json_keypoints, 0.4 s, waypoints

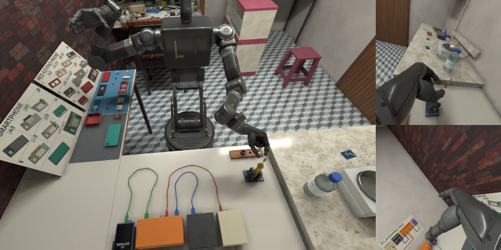R 310 -385 515, 94 32 -13, 34 -90 26, 96, tips 15 -12 123, 21 106 124, 4 106 125, -13 107 122, -28 104 102. L 716 279 160, 80 20 -57, 25 -97 0, 7, tips 15 -31 125, 15 -64 126, 7 -44 70, -10 -41 62, -22 -40 56. Base. Camera 1042 -23 798, -61 1 -79, 4 100 -2
{"right": {"points": [196.9, -422.7, 530.1, 289.8, -332.2, 499.7, 329.4, -437.0, 529.9], "thumb": [14.9, -12.0, 123.1], "index": [21.1, 105.6, 124.2], "middle": [3.9, 106.3, 125.3], "ring": [-12.5, 106.7, 121.6], "little": [-28.2, 104.4, 102.2]}, "left": {"points": [620.1, 254.3, 228.6, 719.0, 265.4, 160.1, 712.1, 292.0, 160.0], "thumb": [14.8, -31.3, 124.7], "index": [15.5, -63.7, 125.8], "middle": [6.8, -43.6, 70.2], "ring": [-10.2, -40.8, 62.0], "little": [-21.6, -40.2, 56.1]}, "base": [0.0, 0.0, 0.000]}

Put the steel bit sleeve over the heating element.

{"right": {"points": [195.8, -421.7, 530.3, 288.9, -331.3, 500.0, 328.3, -436.0, 530.3]}, "left": {"points": [530.4, 308.1, 208.2, 630.2, 306.0, 139.7, 625.8, 337.7, 139.7], "thumb": [14.9, -27.4, 124.6], "index": [15.2, -66.5, 125.8], "middle": [6.2, -43.7, 73.8], "ring": [-10.2, -40.3, 65.1], "little": [-20.8, -39.2, 59.3]}, "base": [0.1, 0.0, 0.000]}
